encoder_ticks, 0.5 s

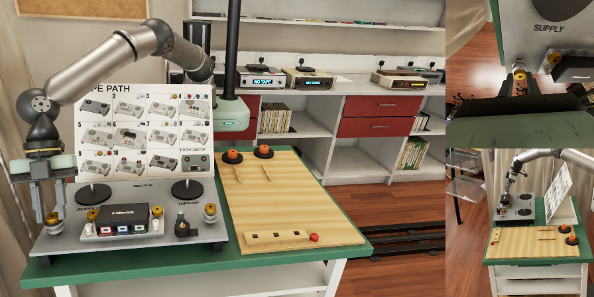R joints 23 63 -24 55 52 53 112, 717 -362 99, 46 9 -89, -16 99 1, 28. Torso joints 577. Base. Camera 1234 -109 509, -88 17 -45, 16 99 5
2310,2763,1774,2674,2638,2651,3321,28,577,0,0,2048

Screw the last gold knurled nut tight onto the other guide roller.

2293,2717,1788,2762,2642,2609,3276,26,577,0,0,2047
